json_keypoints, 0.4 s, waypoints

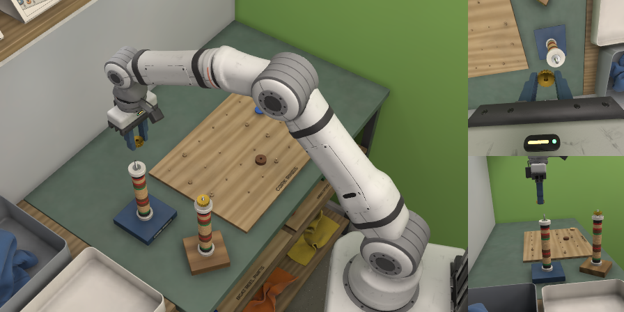R 657 -183 1089, 1 0 -100, 48 88 1, 29. Base. Camera 242 740 2175, 13 -64 -76, -98 -20 0
{"arm": {"points": [655.5, -183.4, 1208.6, 645.0, -204.8, 1088.5, 668.5, -162.0, 1088.7]}, "base": [0.0, 0.0, 0.000]}

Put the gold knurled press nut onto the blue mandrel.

{"arm": {"points": [673.7, -164.1, 1204.3, 670.2, -173.2, 1084.2, 680.6, -154.6, 1084.4]}, "base": [-0.4, 0.0, 0.000]}
